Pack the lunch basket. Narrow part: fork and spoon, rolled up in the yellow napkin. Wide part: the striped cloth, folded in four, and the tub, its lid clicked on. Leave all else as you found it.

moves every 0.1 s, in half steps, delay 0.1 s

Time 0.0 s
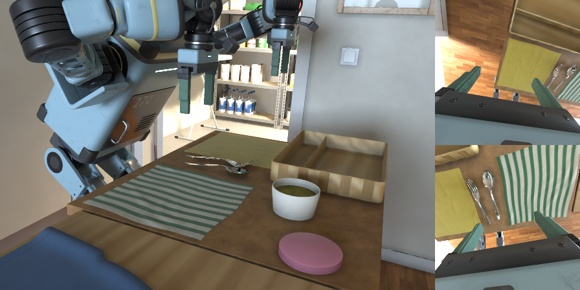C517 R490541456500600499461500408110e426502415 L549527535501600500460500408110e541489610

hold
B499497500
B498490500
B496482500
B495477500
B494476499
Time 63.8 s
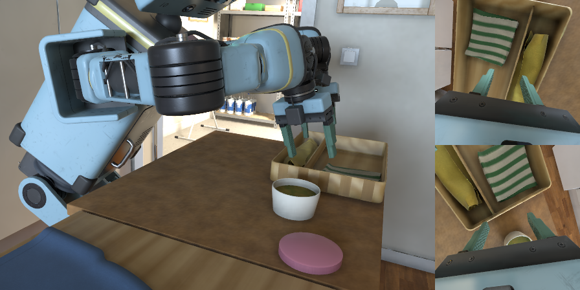C517 R554560435532595501572476435089e488515374 L569559478516596478410523537064e546508566

R474502440509534500500 L488490569506486507532
R474502440510534498500 L488488569506486507500e490486552
R474502440508536497500e445504471 L487488569506484507500e487484553
R474500440507536499500e447502476 L487490569507484508500e487488549
R475500438509536500500e448506479 L488490569507486508500
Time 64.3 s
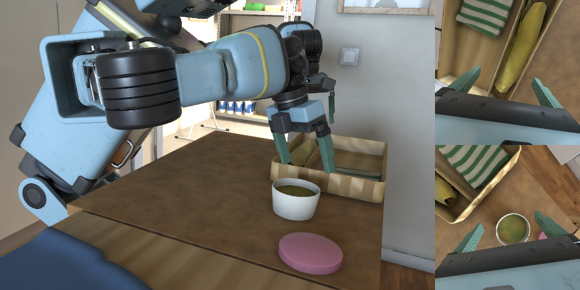C517 R547561419534594498547481414110e474517365 L565556497513598484405516525110e543505581

R475502438509534500500e446506478 L488490569506486507500
R474502440507534499500 L487490569506484507500
R474500440508536497500 L487488569506484505500
R474500440508536497500 L487488569507486508500
R474502440507534499500 L487488569507486508500
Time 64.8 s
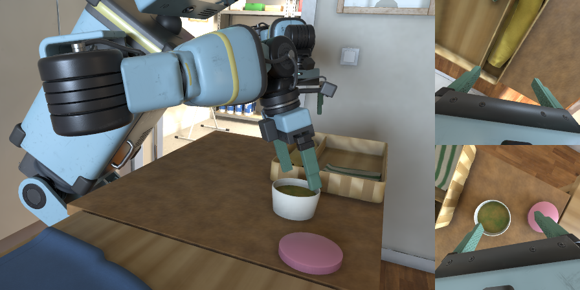C517 R540561403534594494516488402110e460519360 L562553515509599491401510512110e539504595

R473502438509534500500 L487490569506484507500e474492548
R473500438509534500500 L487490569506484507500
R474500440508536497500 L487488569506486507500
R474502440507536499500 L487488569506486507500
R477502444507532499500 L489490563506486505500
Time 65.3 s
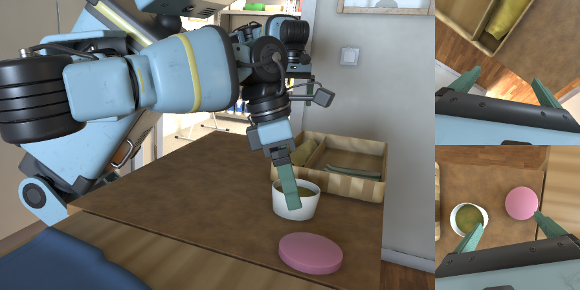C517 R533561386534594491484496401110e446521358 L558550534503600497400503498110e532503608

R485500465504520500500 L493494539505492504500
hold
hold
hold
R500500500 L500500500
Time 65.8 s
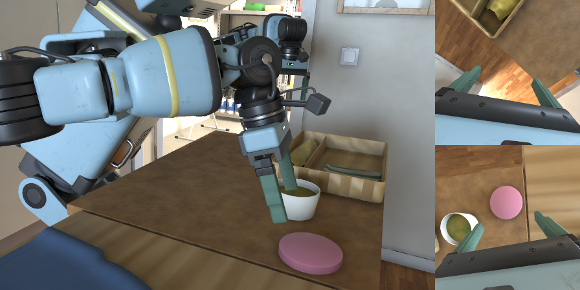C517 R530561379532594489469500405110e440522357 L557549543500600500400500492110e528504614

hold
hold
R528532491
R552560482
R552570482
R537562486
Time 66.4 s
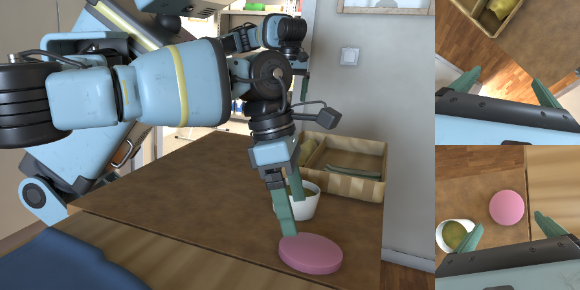C517 R535568377532594489469500405110e445523358 L557549543500600500400500492110e528504614

R519552493
R508542497
R503524499
hold
hold
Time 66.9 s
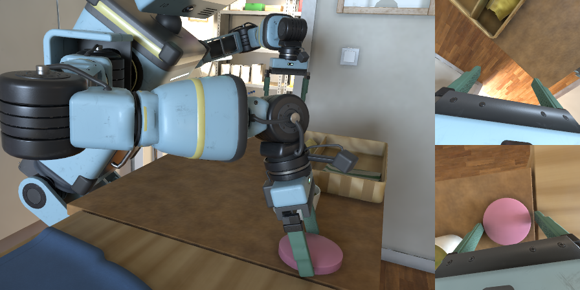C517 R540580375532594489469500405110e449526358 L557549542500600500400500492110e528504613

hold
hold
R501500503500500500492
R501500503500500500470
hold
hold
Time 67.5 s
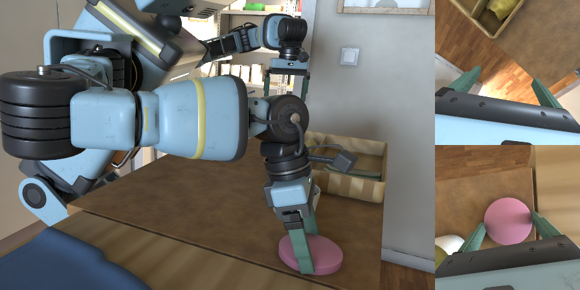C517 R541580375532594489469500405096e449526358 L557549543500600500400500492110e528504613

hold
R500494500
R502460501
R502424505e501478498
R502414525500498500500e509472500
R500428548500494500500
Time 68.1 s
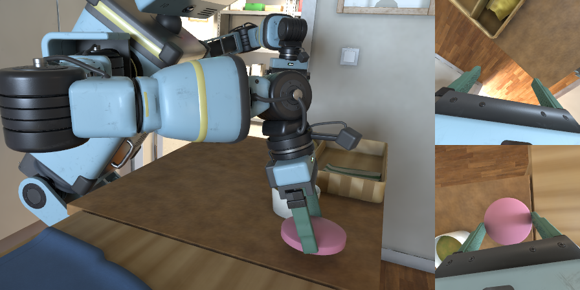C517 R541570376533594489469500405096e449523358 L557549542500600500400500492110e528504613

R499458574500490500500
R501482590500488500500
R500496597500486500500
R501500599502486501500
R501502599502488501500
